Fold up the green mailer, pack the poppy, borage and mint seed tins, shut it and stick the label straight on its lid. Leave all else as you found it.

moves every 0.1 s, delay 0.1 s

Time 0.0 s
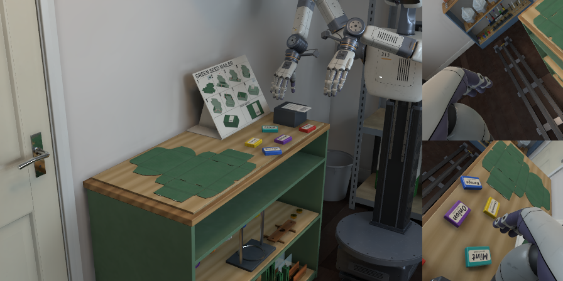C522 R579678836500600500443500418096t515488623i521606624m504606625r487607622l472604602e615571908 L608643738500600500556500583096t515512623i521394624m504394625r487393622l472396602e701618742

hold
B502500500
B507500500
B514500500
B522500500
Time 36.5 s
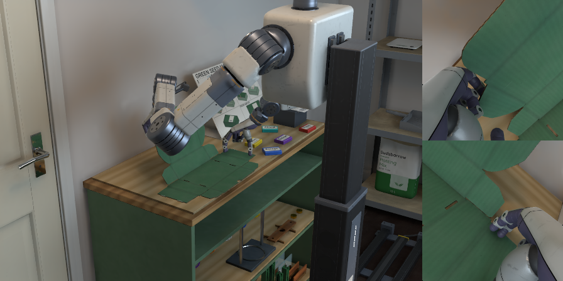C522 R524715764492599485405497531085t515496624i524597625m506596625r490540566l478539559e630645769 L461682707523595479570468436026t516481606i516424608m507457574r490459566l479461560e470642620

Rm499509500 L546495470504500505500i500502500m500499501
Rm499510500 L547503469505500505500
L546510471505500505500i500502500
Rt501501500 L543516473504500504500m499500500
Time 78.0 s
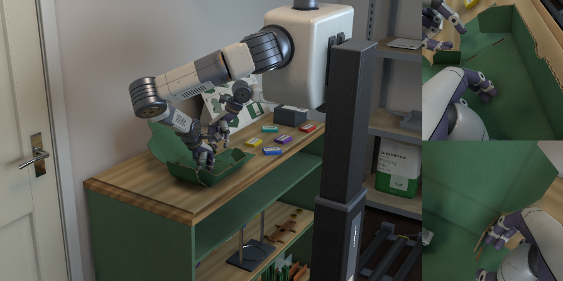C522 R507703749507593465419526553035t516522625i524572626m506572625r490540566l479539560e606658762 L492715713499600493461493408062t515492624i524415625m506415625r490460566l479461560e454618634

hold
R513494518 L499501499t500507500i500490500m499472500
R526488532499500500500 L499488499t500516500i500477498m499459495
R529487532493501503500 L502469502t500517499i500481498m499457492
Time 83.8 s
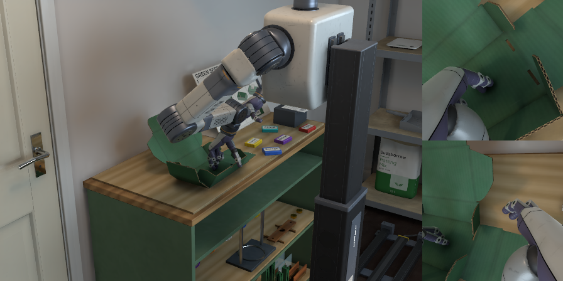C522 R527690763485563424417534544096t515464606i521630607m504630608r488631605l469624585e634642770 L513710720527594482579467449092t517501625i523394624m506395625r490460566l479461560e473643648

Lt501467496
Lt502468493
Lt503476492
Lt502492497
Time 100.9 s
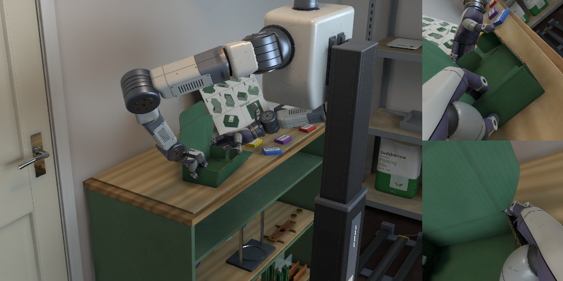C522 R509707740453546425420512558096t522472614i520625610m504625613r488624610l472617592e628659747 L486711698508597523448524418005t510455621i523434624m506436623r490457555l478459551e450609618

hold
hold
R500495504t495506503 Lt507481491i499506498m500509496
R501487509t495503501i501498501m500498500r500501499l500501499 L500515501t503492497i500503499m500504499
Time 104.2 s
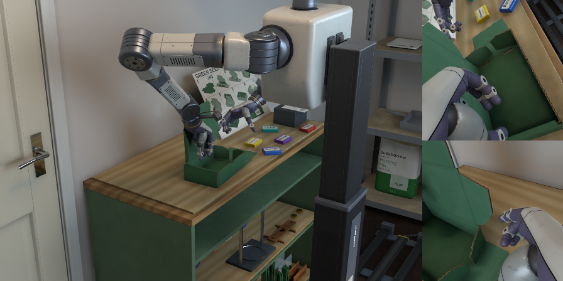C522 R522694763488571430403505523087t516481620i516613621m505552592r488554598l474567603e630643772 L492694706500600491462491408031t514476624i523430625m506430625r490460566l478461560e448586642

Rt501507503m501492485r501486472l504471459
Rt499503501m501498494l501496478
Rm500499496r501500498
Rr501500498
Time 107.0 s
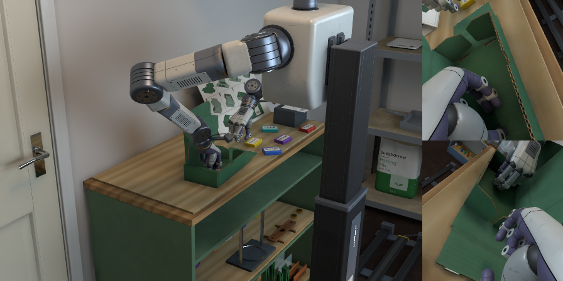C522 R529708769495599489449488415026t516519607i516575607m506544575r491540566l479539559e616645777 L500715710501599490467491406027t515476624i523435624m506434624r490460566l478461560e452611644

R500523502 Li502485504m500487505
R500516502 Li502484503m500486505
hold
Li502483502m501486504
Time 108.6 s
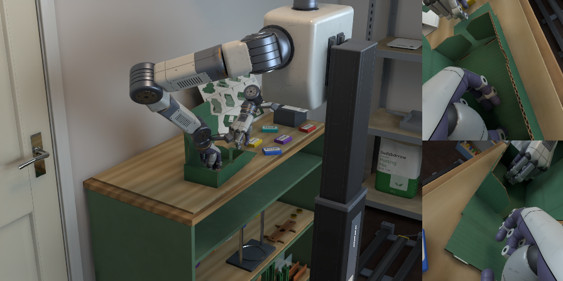C522 R529715769495599491452490413026t516519607i516575607m506544575r491540566l479539559e614647775 L500715709500600490468491406031t515476624i523430625m506430625r490460566l478461560e452611643

R501517499
R500516499 Lm501484505
R498510499 Li504484502
R497505497 Li504485502
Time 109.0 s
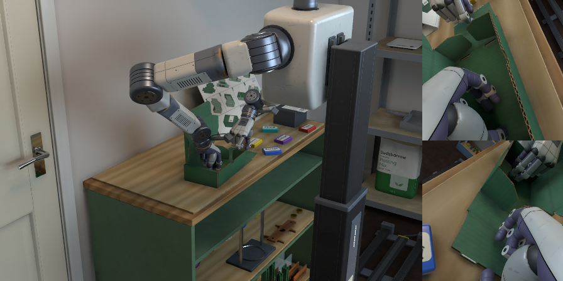C522 R530720769495599491452490413026t517519606i516575607m506544575r491540566l479539559e613649774 L500715709501600491468491406032t515476624i524427625m506431625r490460566l478461560e452611643

R495504495 Li503486502
R494504493
R494504494 Li503487501m500484504
R496504495t499501500
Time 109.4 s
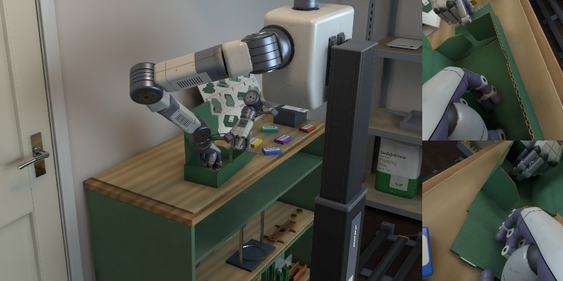C522 R529720767495600492452491413028t517517607i516575607m506544575r491540566l479539559e612649773 L500715709500600491468491406032t515476624i524428626m507431626r490460566l478461560e452611643

R496503495498500500500 Li503487501m500483504
R497501496t498503499
R497499496497500501500 Li503487501
R496496496496500502500t499504498
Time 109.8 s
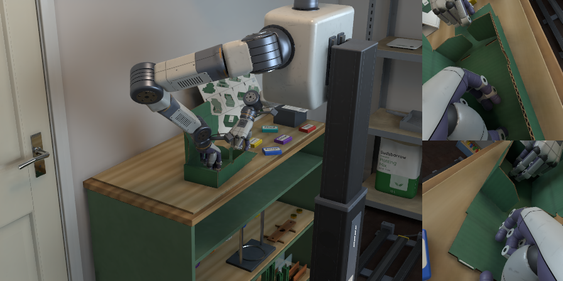C522 R529720767495600492452490413029t516516607i516575607m506544575r491540566l479539559e613649773 L500715709500600491468491406032t515476624i524429626m506430625r490460566l478461560e452611643

R496493496496500502500t499505498 Li503488501
R495490495495500502500
R495487493495500502500
R493484491493500503500t500506497 Li503488502
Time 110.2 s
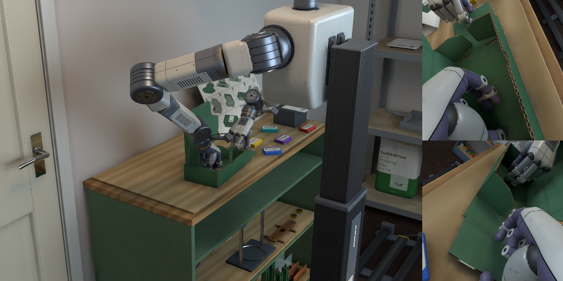C522 R529717767492599487452485414029t516516608i516575607m506544575r491540566l479539559e614649774 L500715710500600491468491406031t515476624i524429625m506430625r490460566l478461560e452611643

R492483489492500504500
R490483485491499505500t500507497 Li503489502m500483504
R490486483492499504500
R492493487494500502500
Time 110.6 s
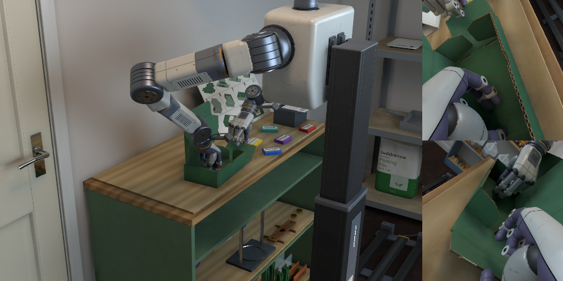C522 R527709763486597478454474415025t517520605i516575607m506544575r491540566l479539559e615648773 L500715710500600491468491406031t515476624i524430626m506430625r490460566l478461560e452611643

Rt500502500
Rt500500501 Li503489501m500486504
Rt500499501 Lm500488504
R498501501t500499501 Li502490501m500489504
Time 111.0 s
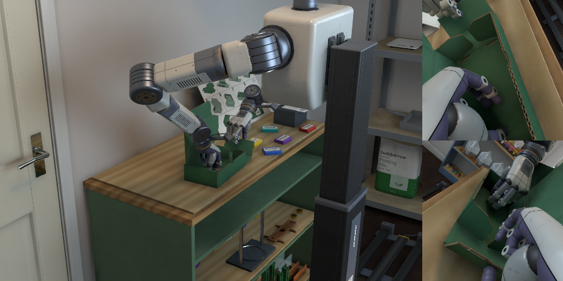C522 R525708760486596475454471416022t516522605i516575607m506544575r491540566l479539559e614649773 L500715710500600491468492406033t515476624i524429626m506426626r490460566l478461560e452611643

Rt500498501 Lm500489504
R497500500499500501500t500498501 Li502490501m500489504
R496499497495499503500t500498501 Lm500490504
R494496493491499504500
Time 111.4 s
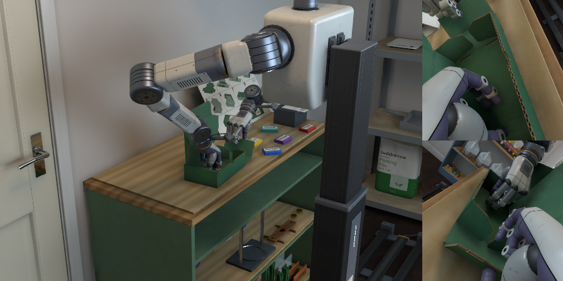C522 R525708760485595474454469417025t516520606i516575607m506544575r491540566l479539559e614650772 L500715710500600491467492406033t515476624i524429626m506427625r490460566l478461560e452611643

R491487488490500505500 Li501490500m500491504
R488478483491500505500
R485474476493500504500 Lm501492504
R481474469495500502500
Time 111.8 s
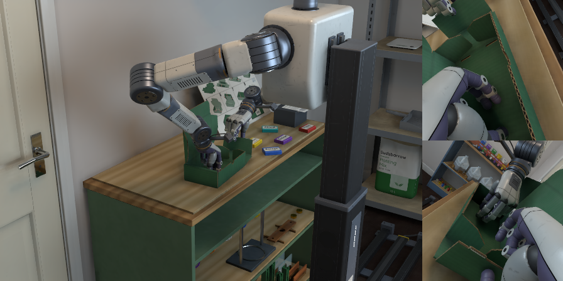C522 R522702755479591463456458421026t516518607i516575607m506544575r491540566l479539559e614651771 L500715710500600491467491406033t515476624i524428625m506428625r490460566l478461560e452611643

R477480462 Li501492501
R474487457501500499500 Li501493501m501492505
R472497455502500499500
R478499465e484508493 Li500494502
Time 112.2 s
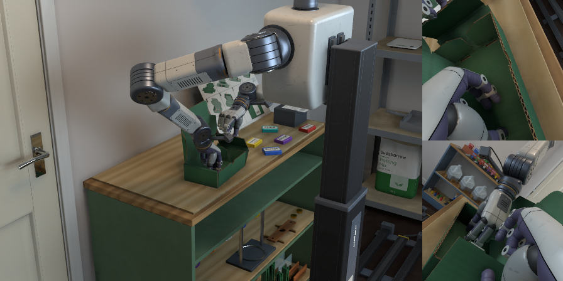C522 R513693738478589461457455422026t516519607i516575607m506544575r491540566l479539559e609655767 L500715710500600491467491406033t515476624i524428625m506429625r490460566l478461560e452611643

R495486494498500501500 Li500495502m501492505
R513473525495500503500 Lm501492505
R525476544494500503500 Li500496501
R530489549493500503500 Lm501493504
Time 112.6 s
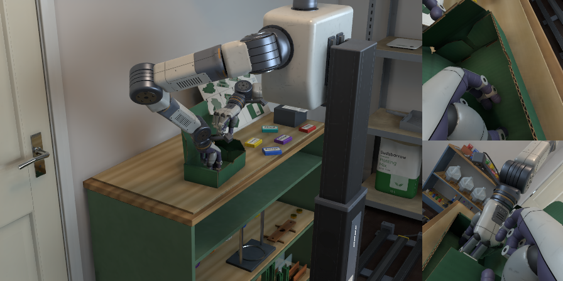C522 R513686738476587458458451423026t516519607i516575607m506544575r491540566l479539559e612652770 L500715710500600491467492406033t515476624i524428626m506429626r490460566l478461560e452611643

R532502552494500503500 Li500496500
R532509551495500503500 Li500496500
R532512550495500502500
R529511544495500501500 Li500497500
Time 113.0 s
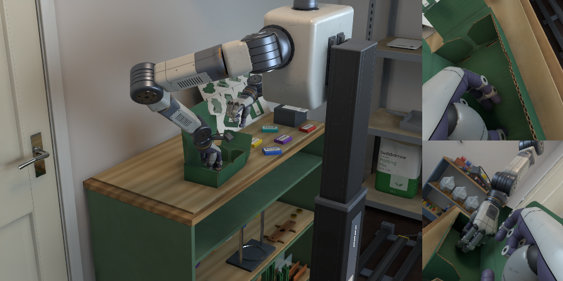C522 R526686758472583451460444427026t516519607i516575607m506544575r491540566l479539559e620647773 L500715710500600491467492406032t515476624i524428626m506430626r490460566l478461560e452611643

R517507527 Lm501492504
Li499498501
R498501501501499500500
Li499498501
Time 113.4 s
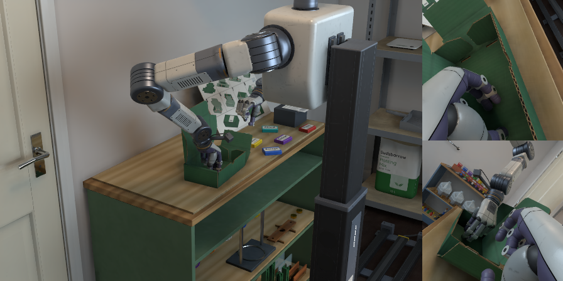C522 R533689767471581448461441430026t516519607i516575607m506544575r491540566l479539559e621646774 L500715710500600491467492406032t515476624i524429625m506430625r490460566l478461560e452611643

R498501501
Li500499500
Rt500499502i500502504m500500501
Rt501494510i500509512m499502515 Li499500500
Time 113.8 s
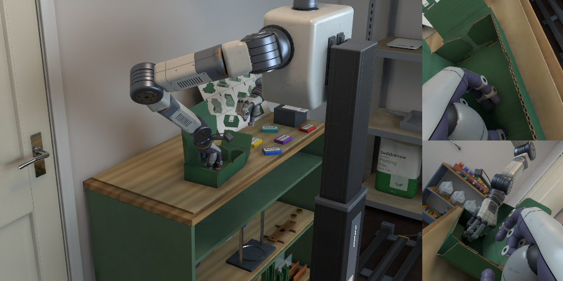C522 R532689767471581449462441429026t516519607i516575607m506544575r491540566l479539559e620646774 L500715710500600491467492406032t515476624i524428626m506430626r490460566l478461560e452611643

Rt503483516i501521517m499514536 Lm502491503
Rt500475514i505525512m499545547
Rt498477507i506519504m501559534 Li500501500
Rt499486501i504506501m501549514 Lm502491504
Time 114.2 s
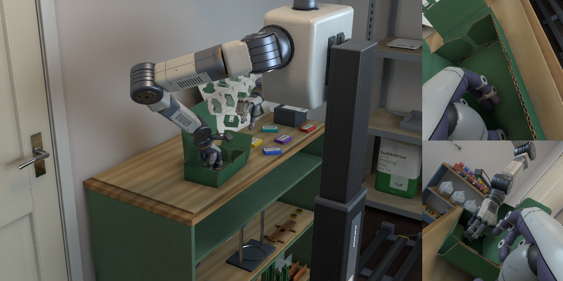C522 R532689767471581449462441429072t517498624i519601625m505569620r491540566l479539559e620646774 L500715710500600491467492406032t515476624i524428625m506430625r490460566l478461560e452611643

Rt499495499i504503500
Rt499497499i502501500 Li499502501
hold
R499502501t499513501i500491501m500490500 L499514493496500501500
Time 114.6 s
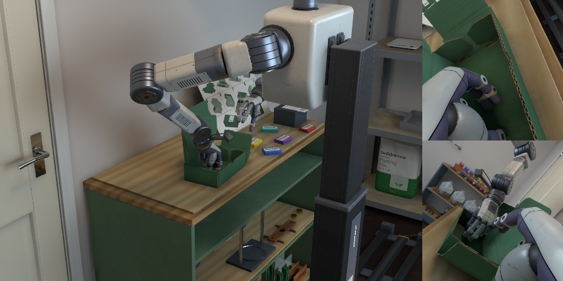C522 R532689767471581449462441429096t516489623i523605624m506606625r491540566l479539559e620646774 L500715710500600491467492406031t515476624i524429626m507430625r490460566l478461560e452611643

R499506503499500500500t500517501i500488501m500488500 L499515492497500503500i499502500
R500510504498500500500t500515501i500487500m500488500 L499515492498499505500
R501512504t500512500i500490500m500488500 L499515492498499506500i500502500m501491503
R501511504499500501500t500514500i500489500m500488500 L498514492499499506500m500491503
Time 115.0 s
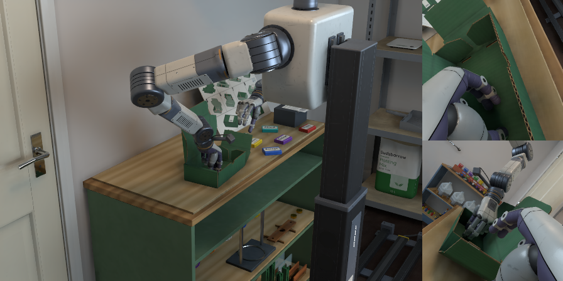C522 R533691768471580447462440430073t515504624i523592625m506593625r491540566l479539559e619647773 L500715710497600493468492406032t515476624i523429626m507430626r490460566l478461560e452613641

R500511505499500501500t500513500i500488500m500488500 L498514492499500506500i500503500
R500511505498500501500t500505500i500489500m500488500 L498514493498500506500
R501512505t500502500i500495500m500495500 L498514494497500504500
R501512505499500500500t500502500i500496500m500495500 Lm500493501
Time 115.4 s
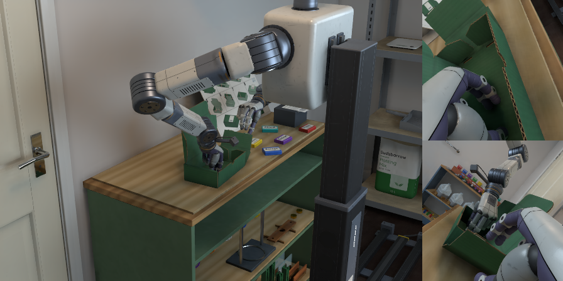C522 R534695769470578446463438431047t515516625i523578626m506578625r491540566l479539559e617648773 L501715710491600496468494405032t515476624i523429625m507428627r490460566l478461560e453617638

R501511505499500500500t500505499 Li501504500
R500511504498500501500t500501500 Lm500494501
R499512503498500501500t500507499i500496499m500496499r500500499
R496511495t500499500i500499500m501500500r499500500 L497514493m499496501
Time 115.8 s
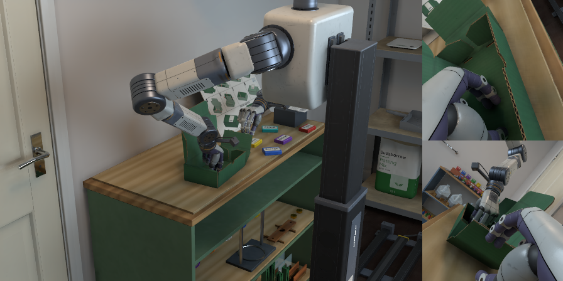C522 R534700771469577444463436432041t515519624i523575626m506575625r491540566l479539559e615649772 L501715710491600496469494405033t515476624i523429625m507427626r490460566l478461560e453617637

R488507481 Lm499497501
R481502469e500506491
R480495466m500501500e502505492 Li501504501m500498501
R481490468
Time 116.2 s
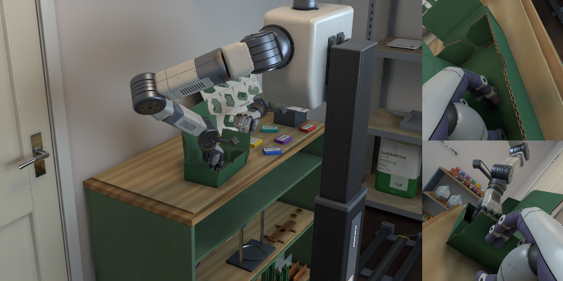C522 R530702763469577444464436433041t515519624i523575626m507575625r490540566l479539559e613652770 L501715710491600496469494405033t515476624i523430625m506427626r490460566l478461560e453617637

R482489469 Lm500499500
R482491470 Lm499500500
R482497469 Lm500501500
R482503470i501501500 Lm500503499
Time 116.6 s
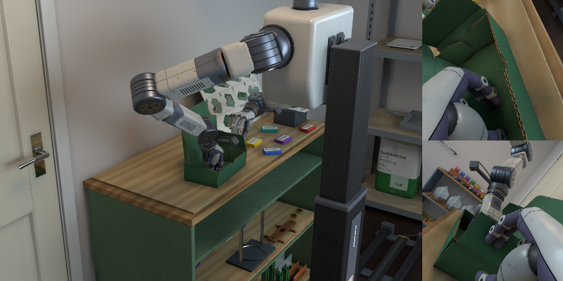C522 R522698749469577444463436433041t515519624i523574625m507575625r490540566l479539559e614655765 L501715711491600496469494405032t515476624i524431626m506427626r490460566l478461560e453617638

R485508474503500501500i501502500 Li500502500
R490509482507500503500 Lm500502499
R495510488513501505500i500503500
R497510493516502506500
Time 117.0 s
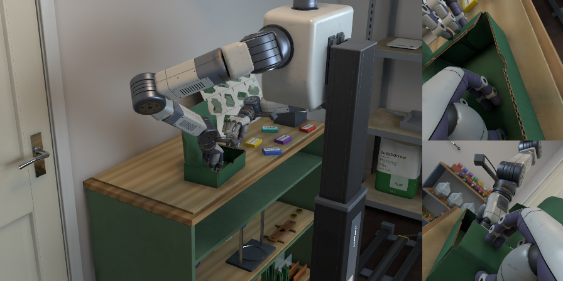C522 R518701741466580451466441427041t515519624i524575625m507575625r490540566l479539559e614657762 L501715711491600496469494405031t515476624i524431625m506429625r490460566l478461560e453617638

R498508496518502507500i500502500 Li501502500
R497506497518502507500
R497505497518503507500e516495499
R496505497518504507500i500499500
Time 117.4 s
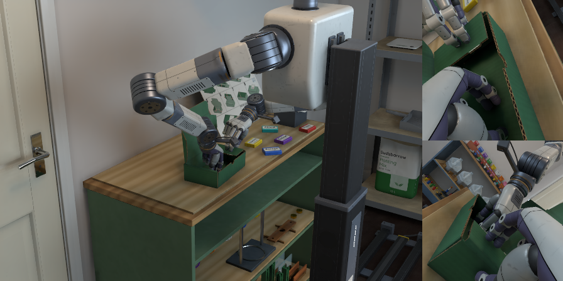C522 R517703740456586473468457415043t515519624i524577625m507575625r490540566l479539559e620656760 L500715711491600496469494405031t515476624i524430625m506429625r490460566l478461560e453617638

R497505498517504506500t500502500i500499500m500499500
R497505498516505505500t500507500i499497500m500497500r500500498l500500499 Li500502501
R496506498516506505500r500500497l500500498
R496505498514505505500t500506499i500496499m500497499l501500497
